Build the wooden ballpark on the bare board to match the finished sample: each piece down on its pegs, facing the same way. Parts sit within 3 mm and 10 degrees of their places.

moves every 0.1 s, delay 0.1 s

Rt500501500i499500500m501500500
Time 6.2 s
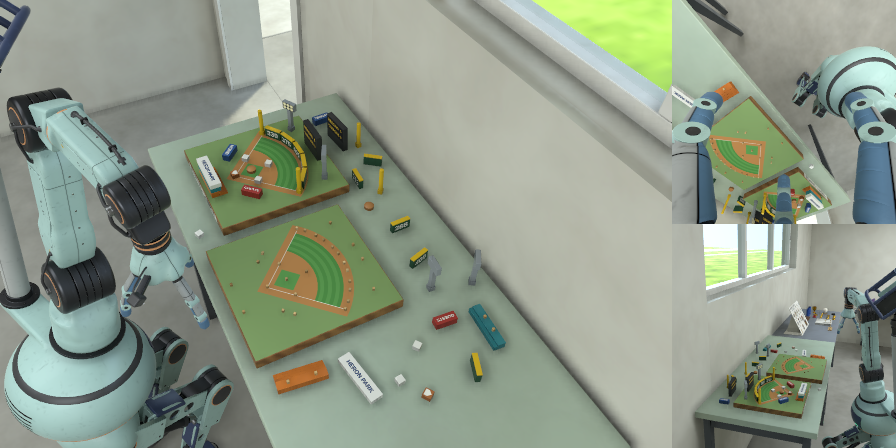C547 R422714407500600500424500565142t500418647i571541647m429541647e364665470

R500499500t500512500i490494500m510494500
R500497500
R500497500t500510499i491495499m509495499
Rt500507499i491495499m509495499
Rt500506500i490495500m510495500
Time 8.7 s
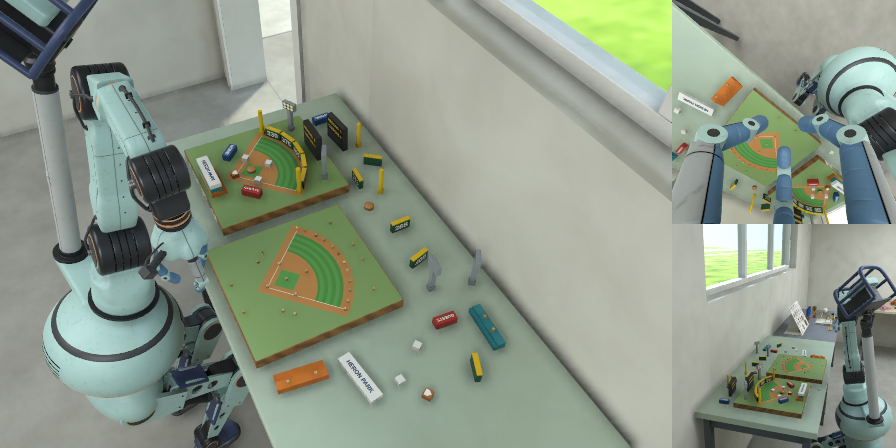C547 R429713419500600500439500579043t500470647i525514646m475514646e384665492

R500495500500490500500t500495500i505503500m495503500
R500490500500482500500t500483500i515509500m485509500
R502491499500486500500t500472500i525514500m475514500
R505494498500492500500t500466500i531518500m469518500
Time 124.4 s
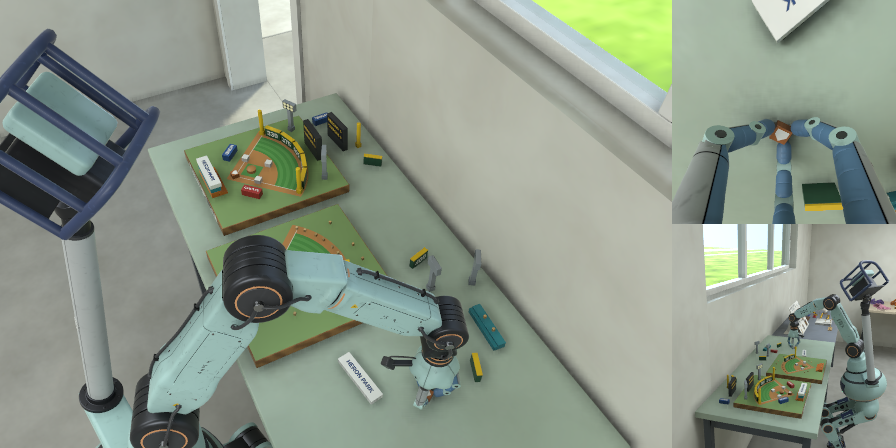C547 R542780394500600500551500586022t500480645i516509645m484509645e466677388

R499477501500501500500
R496465503500503500500
R487456510500510500500t500502500
R476455518500518500500
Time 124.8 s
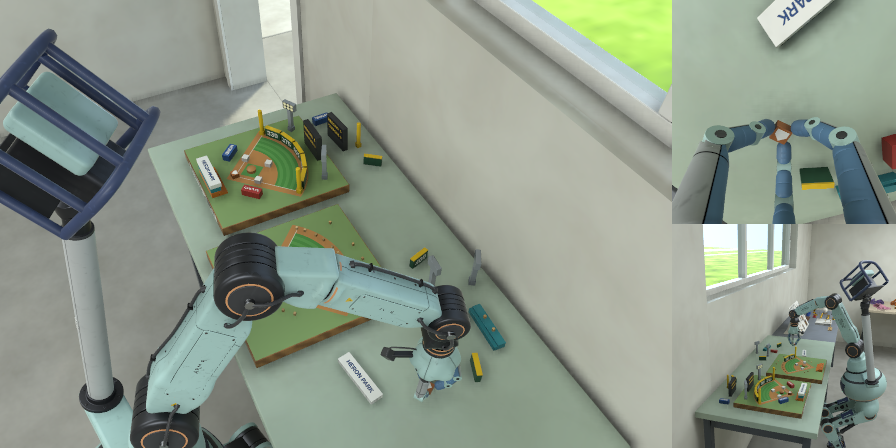C547 R541768395500600500554500584022t500479645i516509645m484509645e459673388

R461463529500528500500
R451475536500535500500
R446487540500538501500t500503499i496499499
R443496542501540501500
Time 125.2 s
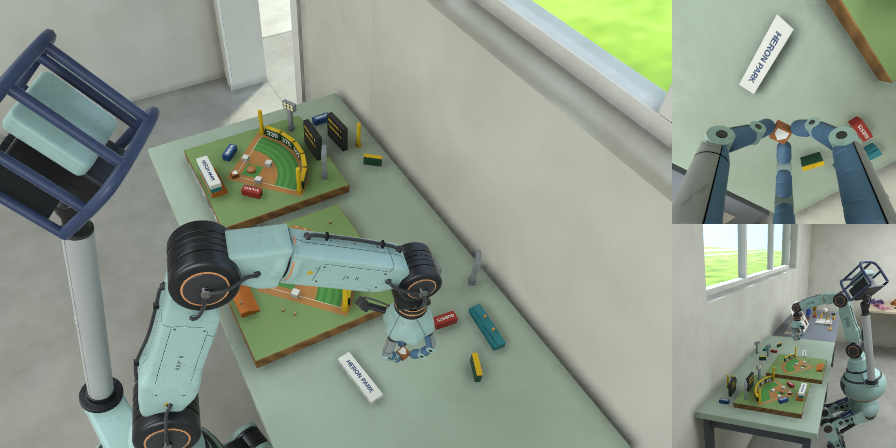C547 R523754408501600500585499553022t500479646i516509645m484509645e441666387

R442500543501542501500
R442500542501542501500
R443501542501541501500
R443501543501541501500
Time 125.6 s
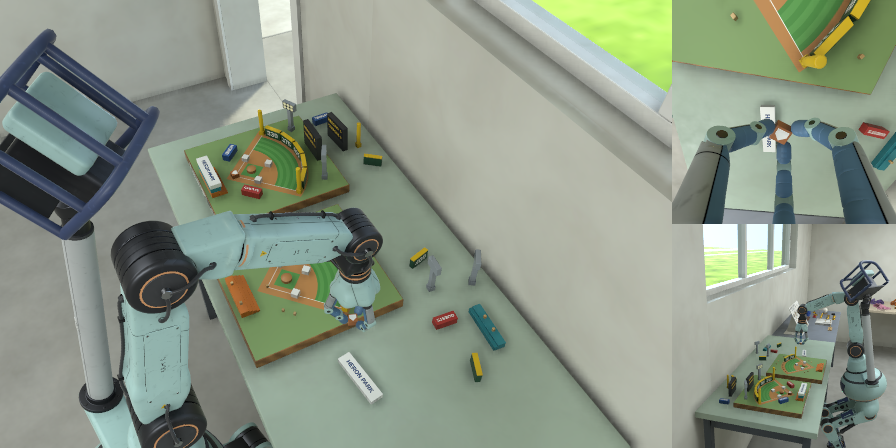C547 R498754426501600500600499494022t500480646i515509645m484509645e428663381

R442501543501541501500
R442500543501541501500i497498498
R443501542501541501500
R446502540501538501500
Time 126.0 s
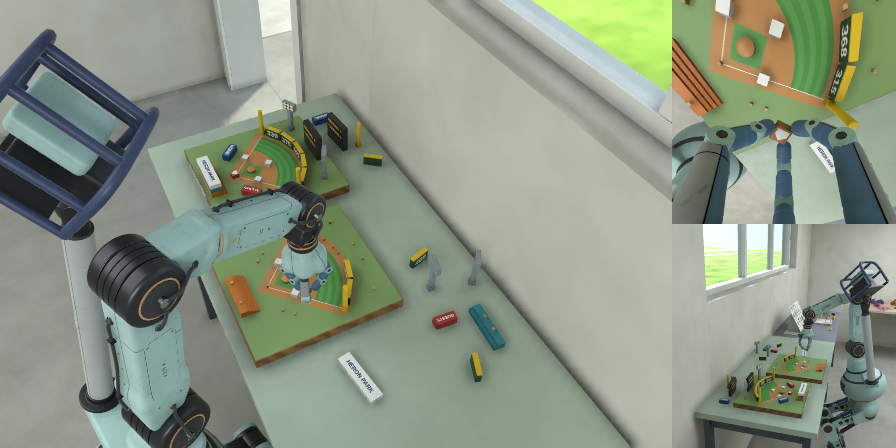C547 R471754446502600500574499432022t500480646i515509645m484509645e429663376

R456506533501531501500i497498499
R468511524501523501500m503497498
R481520515501514501500
R492526506501506501500
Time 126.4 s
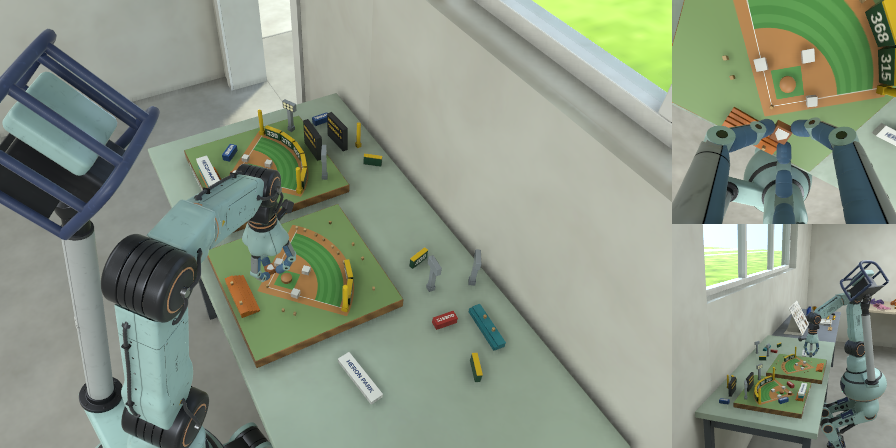C547 R457757457501600500546499411022t500480646i516509645m484509645e432663380

R497528502m503498499
R499525500
R500517500
R500509500m504498498
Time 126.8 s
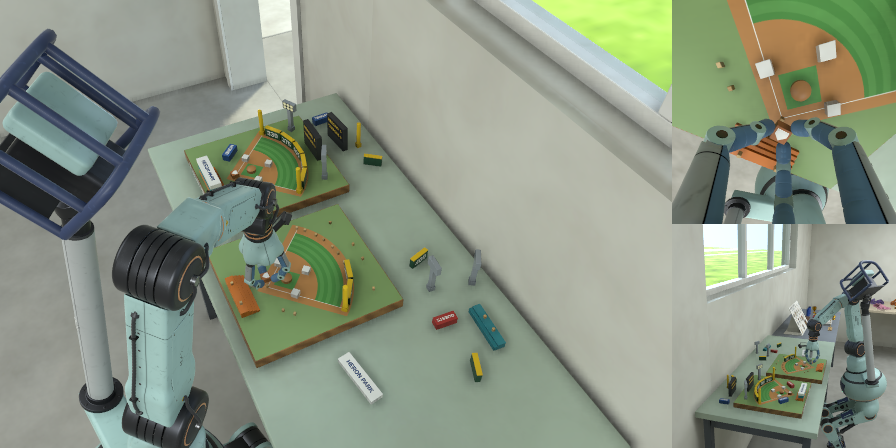C547 R456769458501600500544500410022t500480646i516509645m484509645e434664385

hold
R500501500
hold
hold
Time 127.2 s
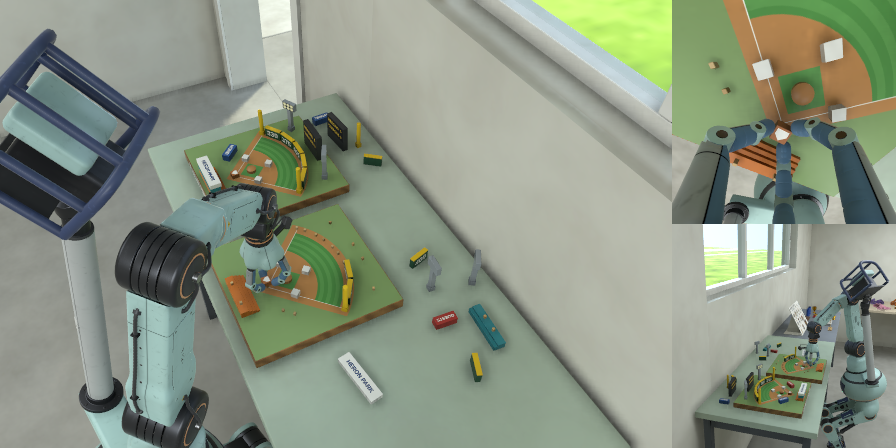C547 R456770458501600501544500410022t500480646i516509645m484509645e434664385

hold
R500501500
R500502500
R500502499
R501502499501500501500
R501502500
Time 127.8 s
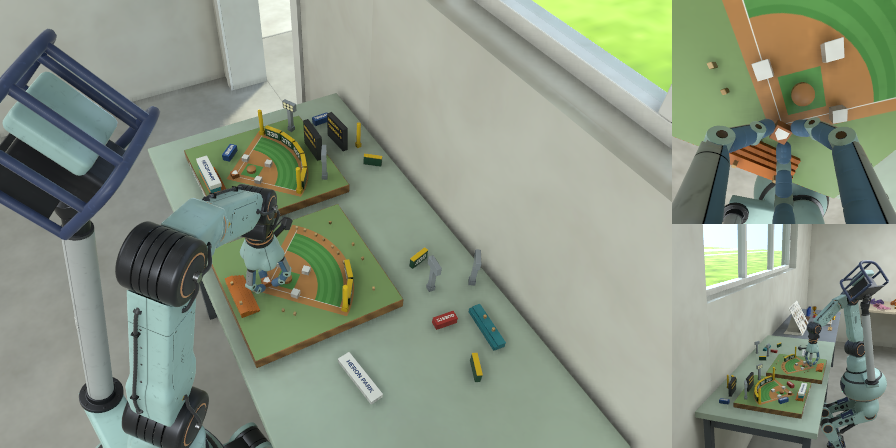C547 R456771457500600501544500410022t500480646i516509645m484509645e434664385

R500502500
R499503500
R500503500
R500503500
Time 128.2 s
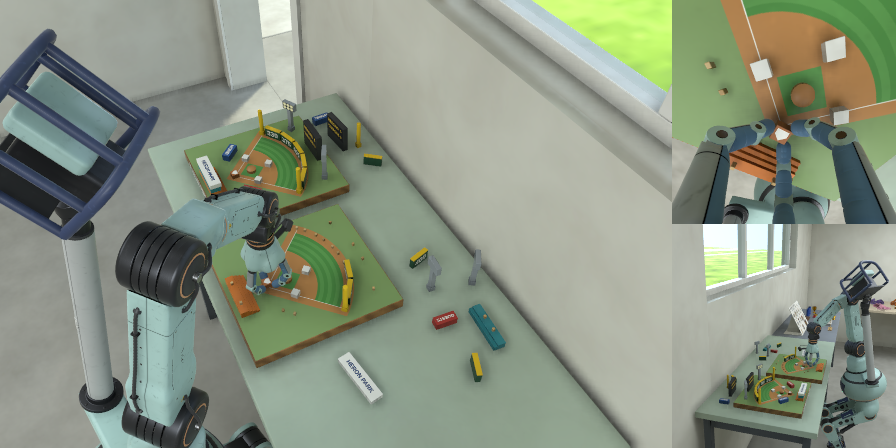C547 R456772457500600501544501410022t500480646i516509645m484509645e434664386

R500504500
R500504500
R500503500
hold
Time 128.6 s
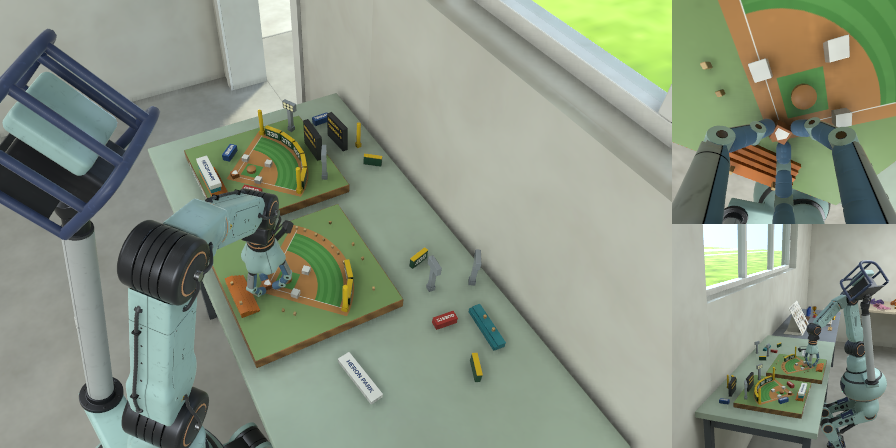C547 R456773458500600501544501410022t500480646i516509645m484509645e434664387

hold
hold
Rt500501499i498499499m502499499
Rt500499500i499500500m501500500
Rt500498500i502501500m498501500
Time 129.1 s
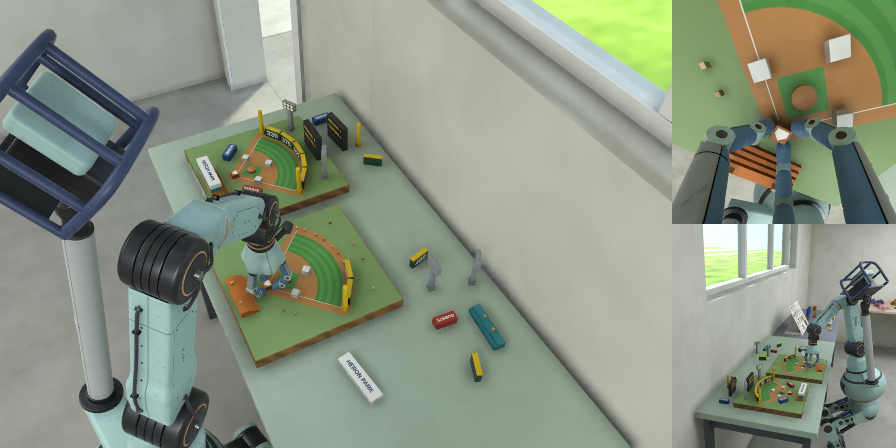C547 R456773457500600501544501410023t500478646i516509645m484509645e434664387

Rt500497500i503502500m497502500
hold
Rt500498500i503502500m497502500
Rt500498501i504502501m497502501
Rm497502501
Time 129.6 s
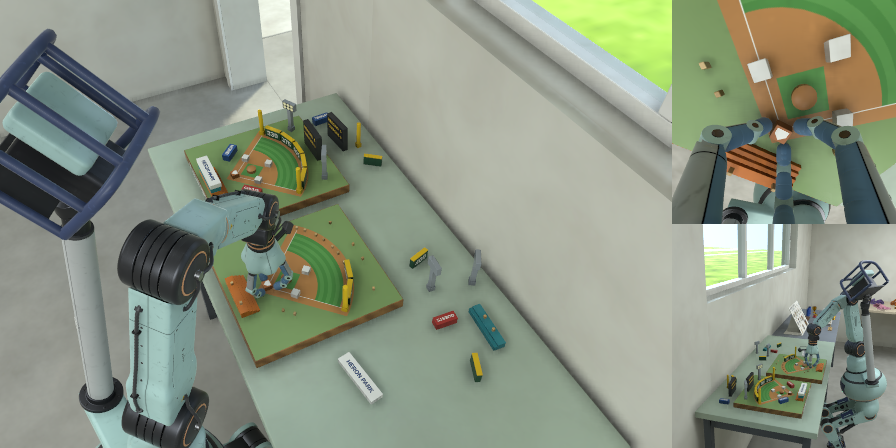C547 R456773457500600501544501410030t500476646i519511645m481511645e434664387

hold
Ri502501501m498501501
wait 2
R500496500
R501490500t500494500i506504500m495503500
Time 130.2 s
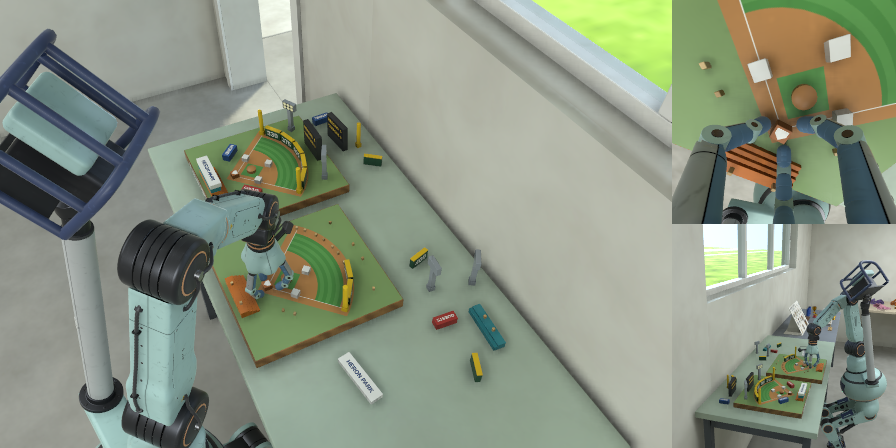C547 R456773457500600501544501410036t500474647i522513646m478513646e434664386

R506477499t500491500i508505500m493504500
R514465497t500493500i506504500
R528456494
R543455491500501500500m498501500
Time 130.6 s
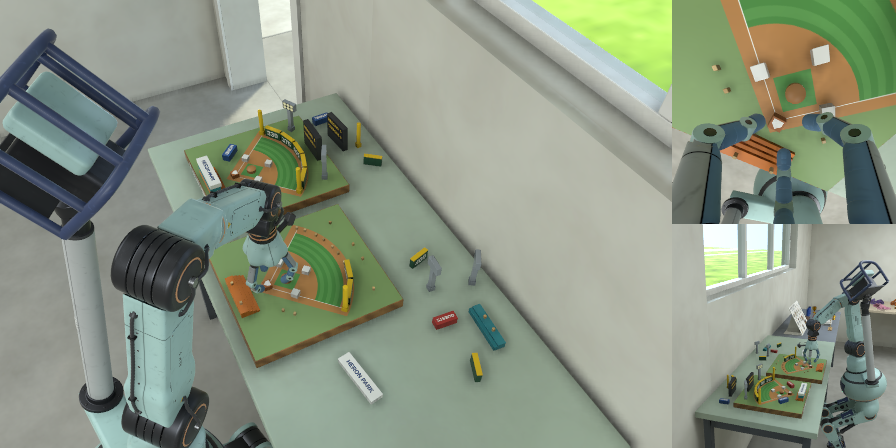C547 R462759456500600502544502410052t500466647i529517647m471516646e432663381

R554464488500502500500
R560476487500502500500
R562488487500502500500
R563497487500502500500
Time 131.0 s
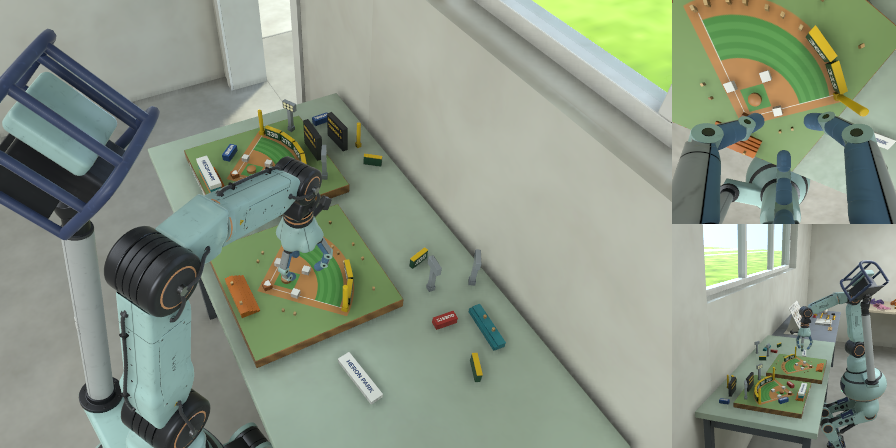C547 R484747452499600503542503409053t500466647i530517647m470517646e434664385

R564501486
R563502486501502499500
R563502486501502499500
R563501486
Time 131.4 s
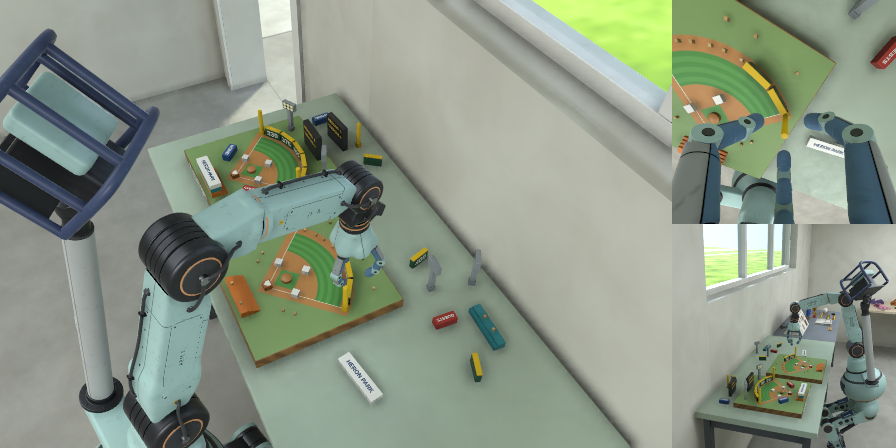C547 R510747446498600504539504408053t500466647i530517647m470517646e445668393

R563502487500502500500
R563503487501502500500
R562507486501502499500
R557512487501502499500
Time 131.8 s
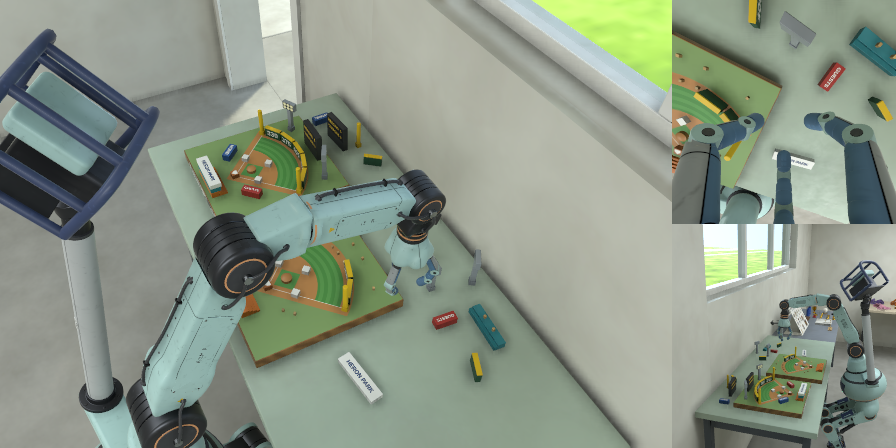C547 R537747440498600505537506407053t500466647i530517647m470517646e464678399

R548522490
R535531493
R519536496500501499500
R508538498
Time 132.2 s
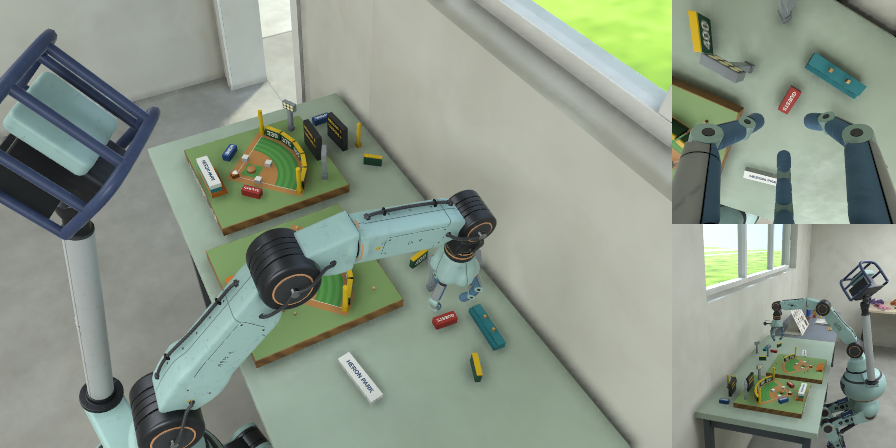C547 R556758436498600506536506407053t500466647i530517647m470517646e477689401

R502534500
R500526501
R499517500
R500508500
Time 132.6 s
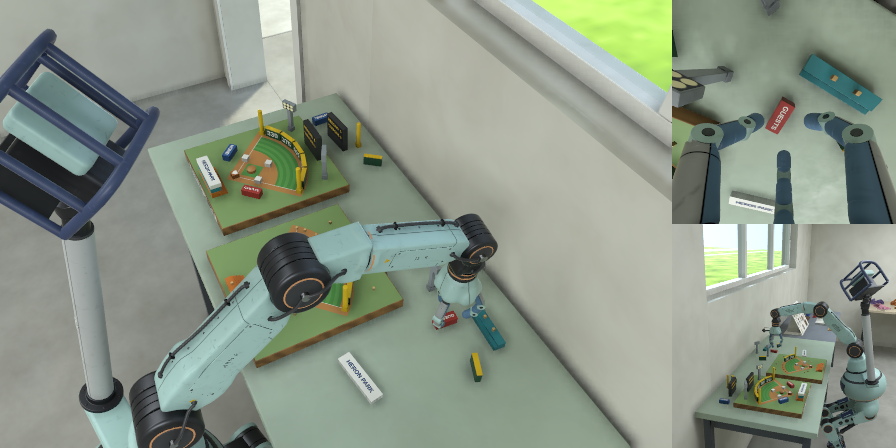C547 R557771436498600506535506407053t500466647i530517647m470517646e479690402

hold
R500501500
hold
hold
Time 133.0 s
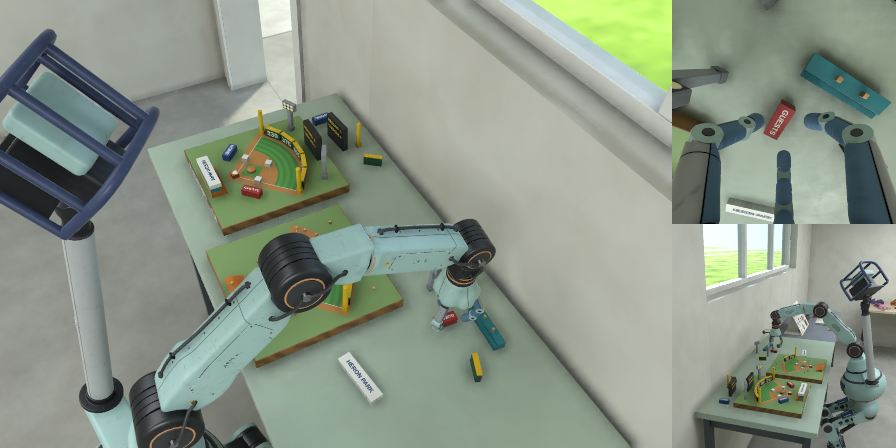C547 R557772436499600506535506407053t500466647i530517647m470517646e479691402

hold
R500502501500499500500
R499506501
R499513501
R499517501t500504500i497498500m503498500
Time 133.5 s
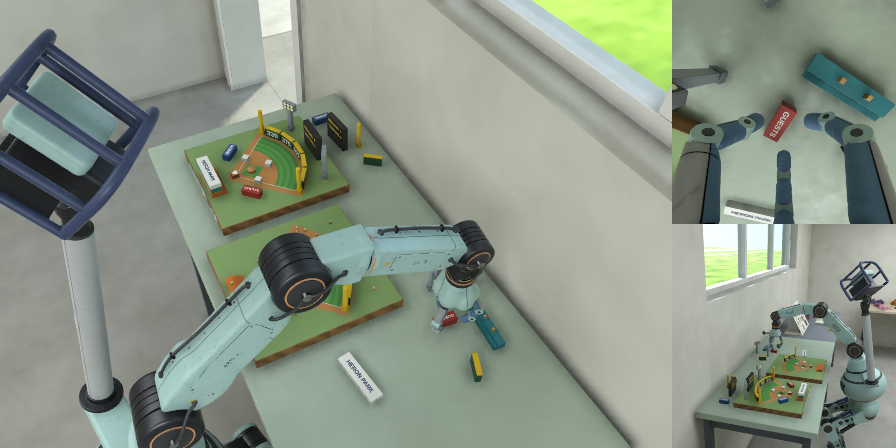C547 R557775436498600506536506407053t500466647i530517647m470517646e479691402

R500514501t500504499i496497499m504498499
R500508500t500503500i497498500m503498500
R500504500500499500500t500503499i496498499m503498499
Rt500499500i500500501m499501500
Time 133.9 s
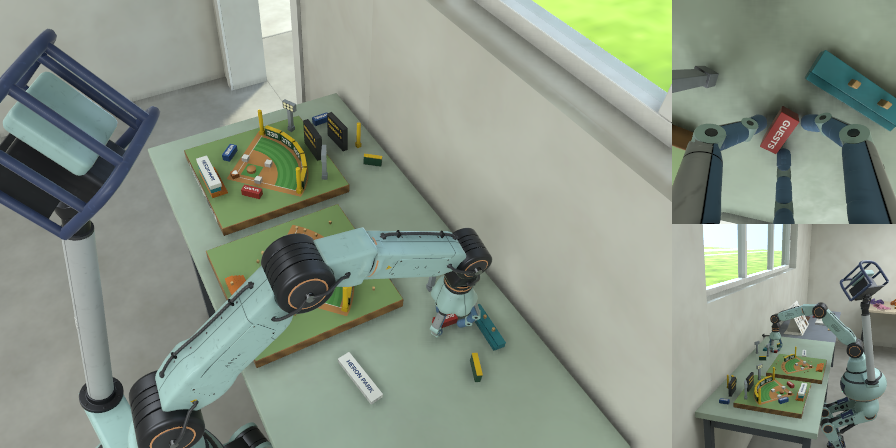C547 R557779436498600506536506407044t500470646i526515646m474515646e480692403

Rt500499500m500500501
Rt500504501i496498501m503499501
Rt500504501i495497500
Rt500505500i494497499m505497500
Rt500506500i494497500m505497500
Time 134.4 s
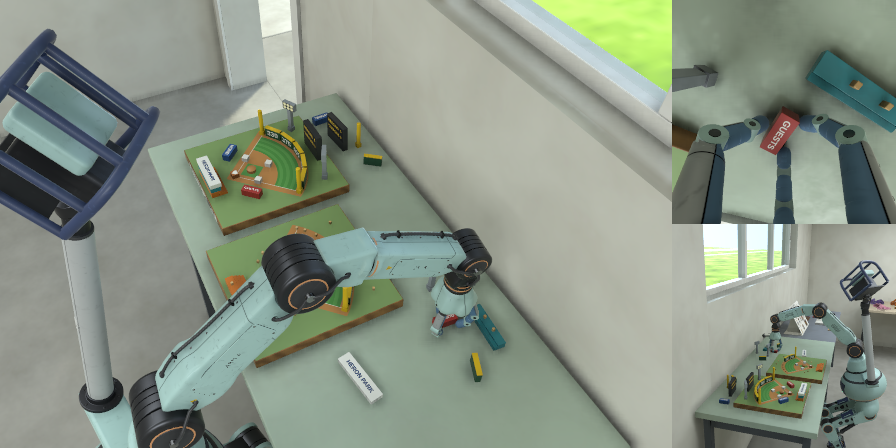C547 R557779436498600506537506407036t500474647i522513647m477514647e480692403

Rt500506500i495497500m505497500
Rt500501500i495497500m505497500
Ri500499499m505497499
R500500500m505496499
